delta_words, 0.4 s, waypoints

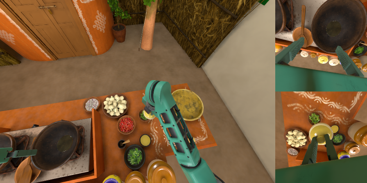R 73 556 165, -1 100 0, 66 0 -76, 24. L -531 527 -44, 0 100 0, 98 0 18, 104. Base. Camera 862, 0 88 47, 100 0 0

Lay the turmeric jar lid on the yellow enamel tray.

R right 129 down 52 away 66 ccw 21 close 24 L right 0 B500500500
